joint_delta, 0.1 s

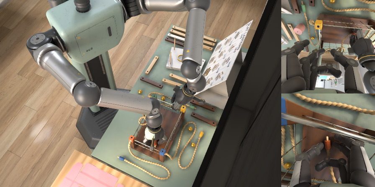R joints 99 -3 -128 75 -55 16 -60, 567 9 33, 4 -2 -100, -63 -77 0, 24, tips 0 -21 145, 23 24 147, 0 20 146, -23 -21 97. L joints 119 27 -128 90 -64 45 -88, 521 161 206, -29 -18 -94, 52 -86 0, 14, tips 0 16 145, 23 -57 147, 0 -16 147, -23 22 98. Torso joints 718. Base. Camera 1058 -305 1442, -46 25 -85, 55 83 -6

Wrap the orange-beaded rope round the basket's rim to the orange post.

R500500500500500500500498t500503500i500500500m500497500r500500500 L500500500500500500500499t500500500i500500501m500500500r500500501 B500500500
